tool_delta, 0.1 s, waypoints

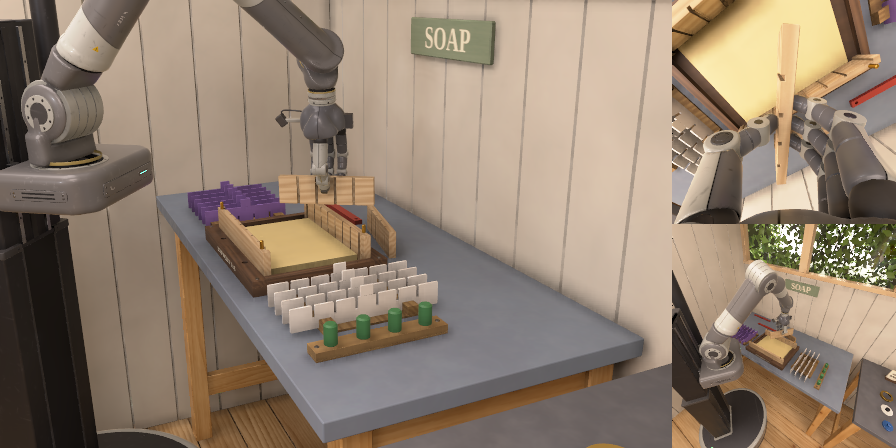R -28 399 1533, 3 99 10, 19 -11 98, 11, tips 0 -19 176, 30 15 178, 0 15 178, -30 15 178. Base. Camera 575, 0 31 95, 100 2 0

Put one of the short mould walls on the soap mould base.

R547531503499503481489t500515494i500491497m500492498r500491496 B499500500
